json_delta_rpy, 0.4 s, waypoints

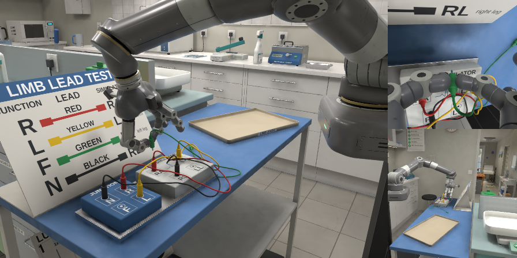R 596 116 95, -13 -31 -94, -37 -86 34, 5, tips 0 -14 158, 30 92 177, 0 14 160, -30 93 177. Base. Camera 299 857 409, 22 -92 -33, -97 -24 1

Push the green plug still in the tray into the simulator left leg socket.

{"arm": {"position": {"x": -10.1, "y": 10.6, "z": 38.6}, "rotation": {"roll": 2.3, "pitch": 0.3, "yaw": -5.8}, "grip": 0.00, "thumb": {"thumb_x": 0.0, "thumb_y": 13.0, "thumb_z": -7.1}, "index": {"index_x": 0.0, "index_y": 2.1, "index_z": -1.0}, "middle": {"middle_x": 0.0, "middle_y": -20.0, "middle_z": -12.0}, "ring": {"ring_x": 0.0, "ring_y": 1.5, "ring_z": -1.1}}, "base": {"forward": 0.1, "left": 0.0, "turn_left": 0.0}}
